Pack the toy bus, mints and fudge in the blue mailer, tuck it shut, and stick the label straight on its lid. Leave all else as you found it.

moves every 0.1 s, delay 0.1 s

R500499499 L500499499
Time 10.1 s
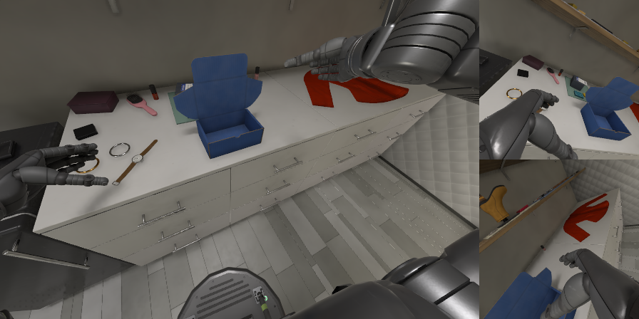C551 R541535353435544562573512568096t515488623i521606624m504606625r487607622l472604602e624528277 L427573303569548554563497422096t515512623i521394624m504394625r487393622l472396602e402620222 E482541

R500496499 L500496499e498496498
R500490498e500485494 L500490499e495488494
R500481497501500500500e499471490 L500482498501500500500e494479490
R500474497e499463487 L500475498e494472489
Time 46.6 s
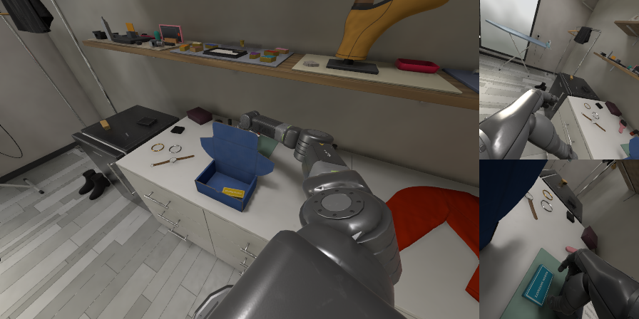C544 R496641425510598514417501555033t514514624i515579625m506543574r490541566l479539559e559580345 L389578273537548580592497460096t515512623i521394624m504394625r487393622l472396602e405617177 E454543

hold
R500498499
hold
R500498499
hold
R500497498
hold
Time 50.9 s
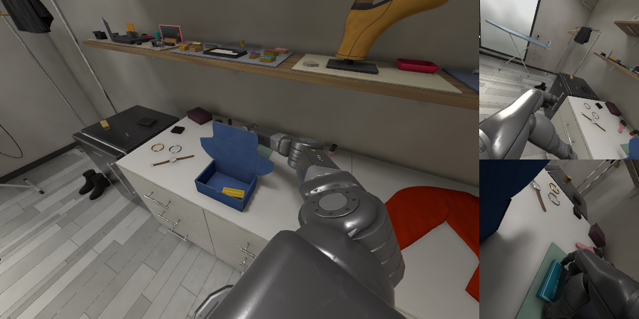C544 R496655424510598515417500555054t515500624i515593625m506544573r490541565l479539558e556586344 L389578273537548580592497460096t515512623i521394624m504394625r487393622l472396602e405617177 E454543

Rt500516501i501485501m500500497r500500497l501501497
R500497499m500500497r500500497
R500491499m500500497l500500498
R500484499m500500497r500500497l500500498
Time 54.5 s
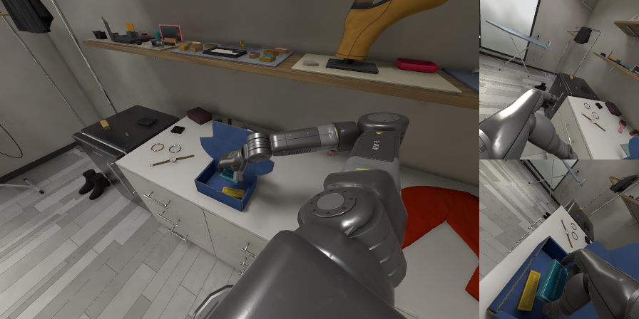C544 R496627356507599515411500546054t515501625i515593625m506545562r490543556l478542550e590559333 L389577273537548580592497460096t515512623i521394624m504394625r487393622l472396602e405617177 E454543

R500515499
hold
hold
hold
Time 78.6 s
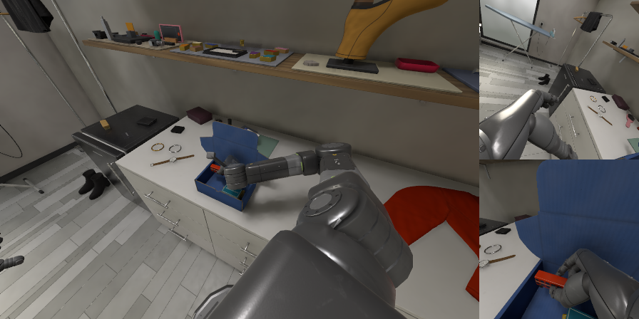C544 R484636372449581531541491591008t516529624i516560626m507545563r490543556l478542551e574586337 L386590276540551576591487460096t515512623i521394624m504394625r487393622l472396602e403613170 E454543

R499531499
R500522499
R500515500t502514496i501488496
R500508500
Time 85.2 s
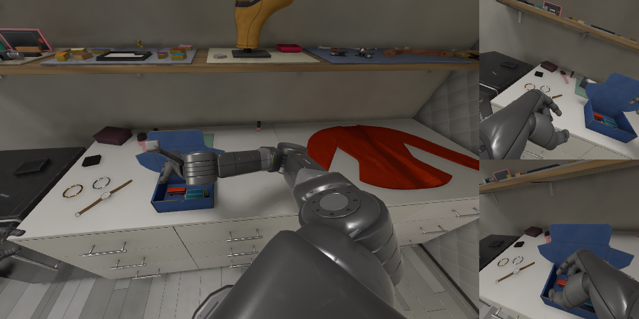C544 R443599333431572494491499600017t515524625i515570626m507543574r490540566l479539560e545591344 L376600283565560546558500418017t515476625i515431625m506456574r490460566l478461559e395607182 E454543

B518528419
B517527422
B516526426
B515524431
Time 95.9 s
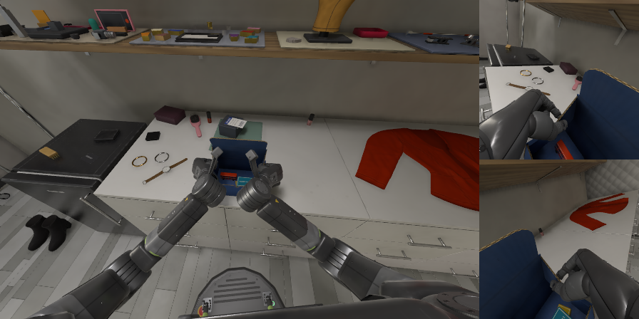C548 R525623350479560578596499526000t519540624i517554626m507545562r490543556l478542551e571629269 L476623355537560571589500454000t519458624i516444626m507455562r490457556l478458551e427628263 E495546

R501524494t497516494 L497524494
R501519496499497501500 L498519496
R499511498
hold
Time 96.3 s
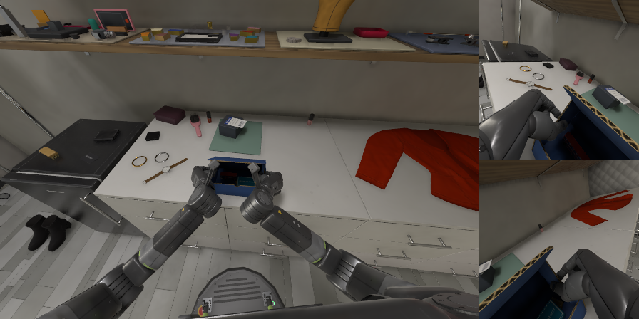C548 R526631346477559577596499529000t519539624i517553626m507545562r490543556l478542551e574631263 L475631352539560570587500451000t518458624i516445626m507455562r490457556l478458551e424630255 E495546

Lt497484494i504521491
hold
Rt498514495i502484494 Lt497486495i504519492
R498500501t499505499i500495499 Lt497489496i503516494
R498498501t500499500i500501500 Lt496492497i502513495
Rt500499500i500501500 Lt496493498i502512496
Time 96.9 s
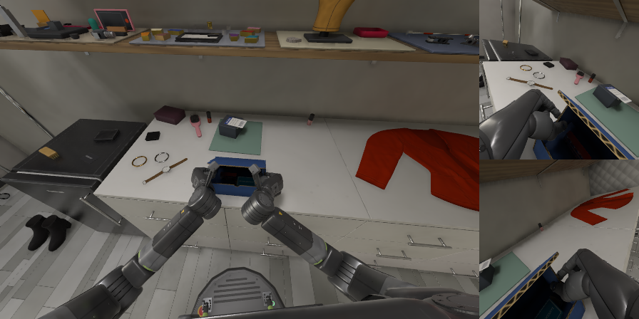C548 R526631346476560577595500530000t518538625i516555626m507545562r490543556l478542551e575631262 L474631352539560570587500451000t517459624i516445626m507455562r490457556l478458551e424630255 E495546

Rt500498500i500501500 Lt496494498i502511496
Rt500497500i500501500 Lt497494498i502509497m500500501
R500499499t500494500i500505500m500500502r500499501l500499501 Lt497494498m500500502r500500501l501500501
R500496492t498492500i499509498r500497503 Li501508497m500500503r500501502
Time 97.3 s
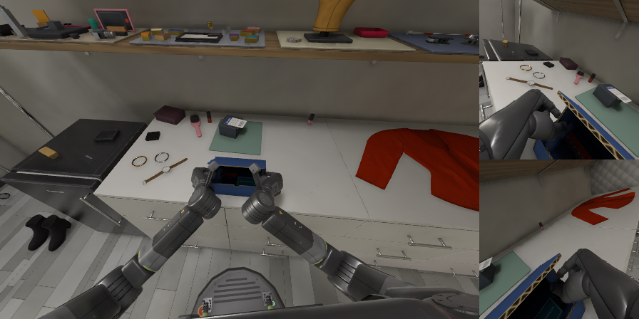C548 R526631346475560576595500531001t518536625i516558627m507545562r490543556l478542551e575631262 L475631352539560570587500451000t516460625i516445626m507455563r490457556l478458551e424630255 E495546

R501493483t498495500i499508497m500498507r500498506l500499504 Lt497495498l501501502
R503490476499499500500t498498500i499506497m500498508r500499504l500499503 Lm500501502r500501502
R506489475498498500500i499501500r500500503l501499506 Li501507498m500501502
R511488484495493500500i500498501m500501504r500500502e511501485 Lr500500501l500500501
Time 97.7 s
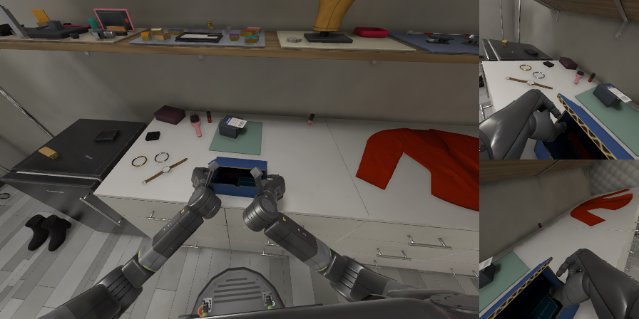C548 R527628339474561575595501532010t516530625i515566624m507543570r490540561l478540554e576631259 L475632352539560569587500451000t515461625i516445625m507456566r490458559l479459553e424630255 E495546

R516488494492489501500t499500500m500500502r500500502l501499504 L500500500500501500500i501506498r500500501
R519488500490486502500m500500502r500500502l500500502
R519488502489485502500r500500502 Lt499495499m500500501
R519488503489484502500m499500502r500500502l500500501 Ll501501501
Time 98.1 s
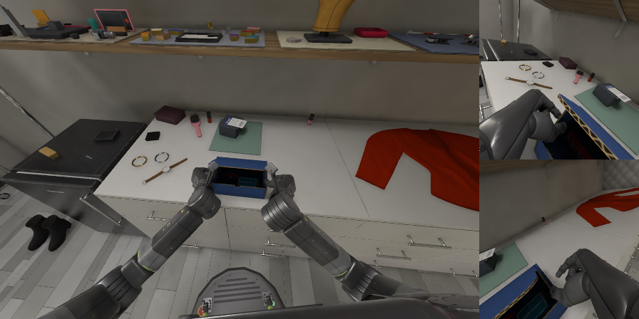C548 R532624336463567564589506545009t515530625i516564625m507543573r490540564l479539559e582630256 L475632352540560569587500450000t515461625i516445626m507456567r490458560l478459554e424630255 E495546

R518488503489484502500r500500502
R518489502489484502500e537477511
R518489502489484501500e538474511
R518489503489484501500
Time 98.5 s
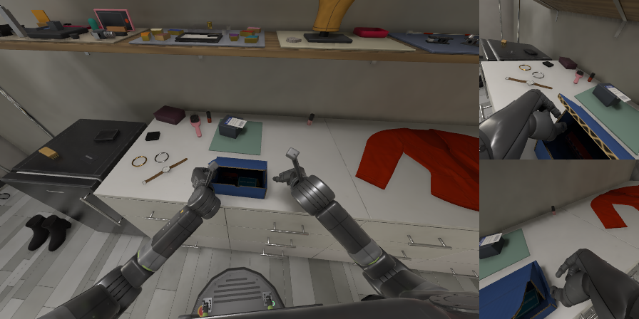C548 R540620336448575541575518563009t515530625i516564625m506543575r490540566l478539560e599621260 L475632352540560569587500450000t515461625i516445626m507456568r490459560l479460555e424630255 E495546

R517489503489484502500
R516489502489485502500
R515490502490486502500
R511492501492489501500
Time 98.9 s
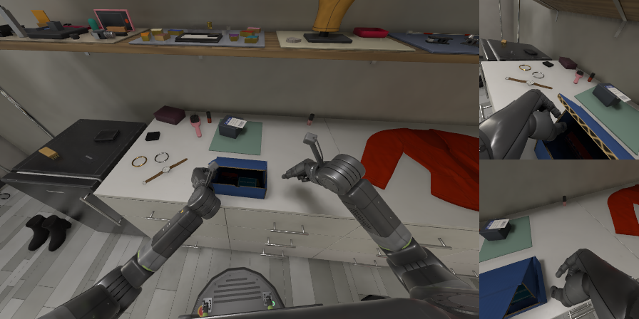C548 R545616336441578521563528573009t515530625i516564625m506543575r490540566l479539560e606615261 L474632352540560569587500450000t515461625i516445626m507456568r490459560l479460555e424630254 E495546

R508494501495492501500
R504496500497496501500
hold
hold
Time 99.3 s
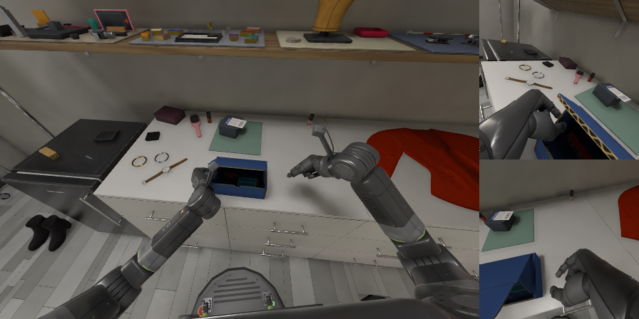C548 R548614336438578510555534576009t515530625i516564625m506543575r490540566l479539560e610610263 L474632352540560569587500450000t515461625i516445626m507456568r490459560l479460555e424630254 E495546

hold
hold
R499500501
hold
R499500501
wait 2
Rt500499500i499502501
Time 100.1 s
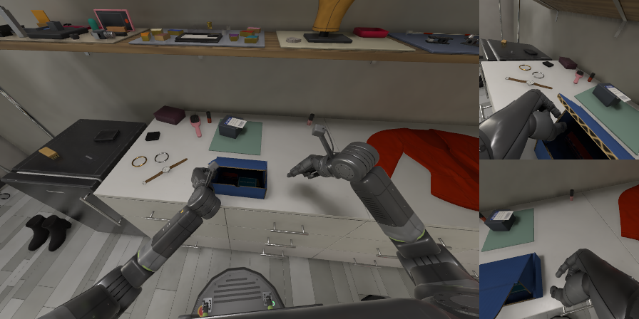C548 R548615336438578510555534576009t515530625i516564625m506543575r490540566l479539560e610611263 L474632352540560569587500450000t515461625i516445626m507456568r490459560l479460555e424630254 E495546

Rt500490501i500512502m500501511r500499505l501500501
Rt500475502i501523502m499510531r499502527l501498514
Rt500465500i504534499m498538547r497528551l499510538
Rt500467497i504530497m498560539r497559550l494541547
Ri505519497m499553520r499559530l492562530
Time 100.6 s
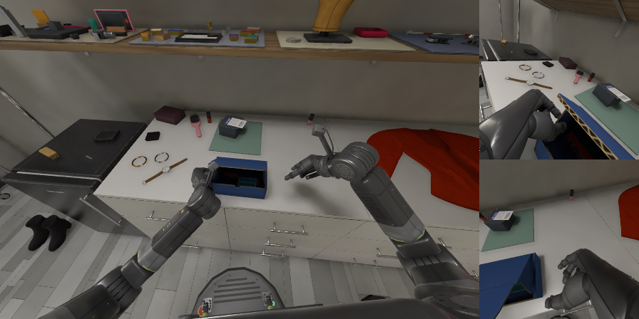C548 R548615336438578510555534576074t515498626i518598626m504575622r488562616l478547597e610611263 L474632352540560569587500450000t515461625i516445626m507456568r490459560l479460555e424630254 E495546

Ri503508498m500527503r500543506l494552508
Rm500511499r500517498l499528495
Rr500508498l500510496
R498498503499499500500l500506497
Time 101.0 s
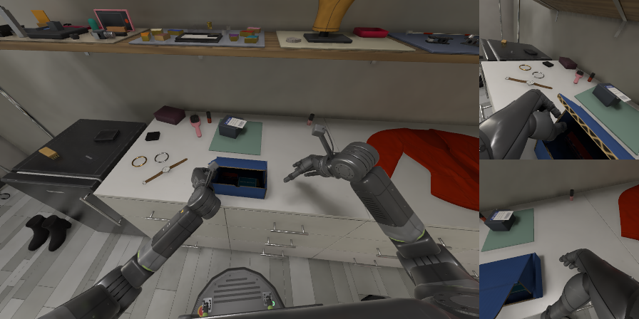C548 R548615336438578510555534576096t515488623i521606624m504605625r487605622l472601604e610611263 L474632352540560569587500450000t515461625i516445626m507456568r490459560l479460555e424630254 E495546

R495495509497496500500
R489494518495492501500r500501500
R482495530492488501500
R475497538489485502500
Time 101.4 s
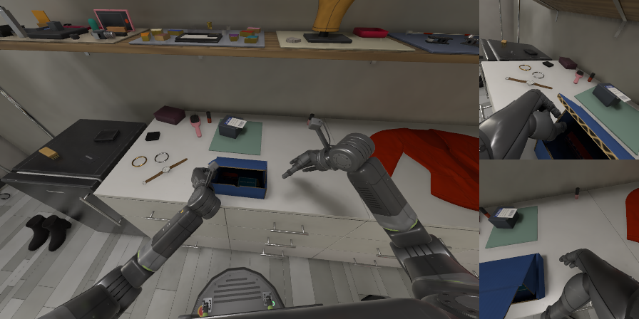C548 R545613342437577499547539579096t515488623i521606624m504607625r488607621l472604602e606609272 L474632352540560569587500450000t515461625i516445626m507456568r490459560l479460555e423630255 E495546

R470499541488484502500
R466503540488483502500
R462509538489483501500 L500500500
R459514537489483501500
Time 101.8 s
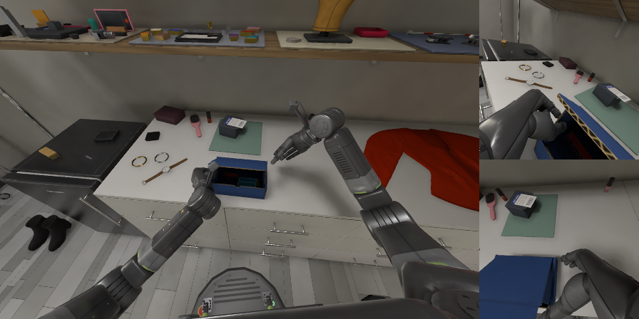C548 R532614357438573472527554580096t515488623i521606624m504607625r488607622l472604602e592604291 L475632351540560569587500450000t515461625i516445626m507456568r490459560l479460555e424630254 E495546

R456518536489484502500
R456519534489485502500
R459518529490486502500
R465515523491487501500
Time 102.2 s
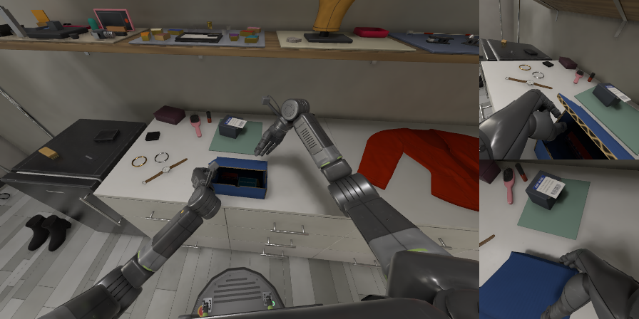C548 R516621369445565448508567574096t515488623i521606624m504607625r488607622l472604602e572594306 L475632351540560569587500450000t515461625i516445626m507456568r490459560l479460555e424630254 E495546

R474513513493490501500
R483512504495493501500
R492512497
R497511494500499500500
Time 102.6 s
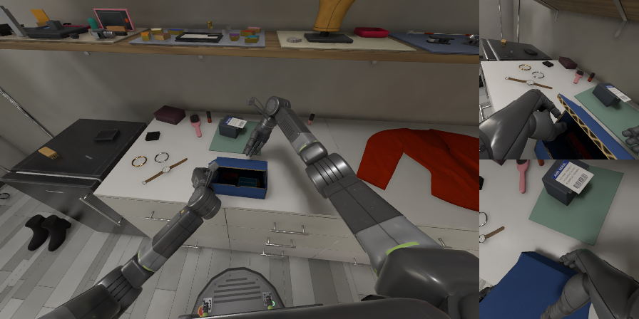C548 R509626372450559437499572569096t515488623i521606624m504607625r488607622l472604602e560587312 L475632351540560569587500450000t515461625i516445626m507456568r490459560l479460555e424630254 E495546

R500510491
R500509491
R499508491
R499508492
